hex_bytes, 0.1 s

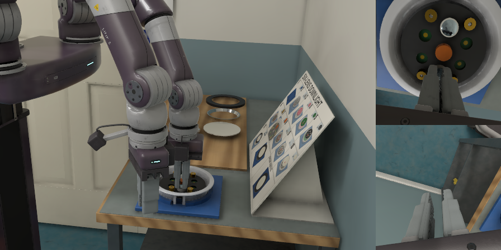R -59 417 672, 1 100 0, -36 0 93, 17. L 2 499 906, 0 100 0, 100 1 -9, 7. Base. Camera 553, 1 36 93, 100 -4 0

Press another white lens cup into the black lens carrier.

800800800800800800D1D85F7FE79A7FB7F97ABE8E800800800
